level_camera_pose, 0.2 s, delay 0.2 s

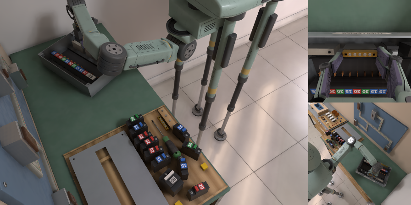R -338 851 979, 0 100 0, 79 0 -61, 76. Base. Camera 923, -1 80 60, 100 1 0
R415713495500600500579500439076 B500500500

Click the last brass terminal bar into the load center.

R416710494500600500580500440088
